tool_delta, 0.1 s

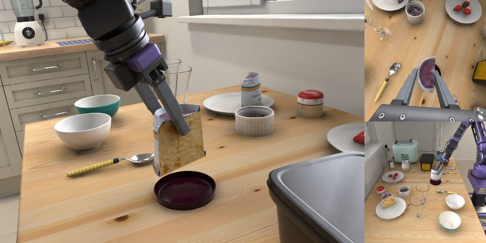R -29 175 480, 34 90 28, 63 0 -77, 42. Camera 293, -2 34 94, 100 7 0

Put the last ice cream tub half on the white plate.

R516497500501501497494
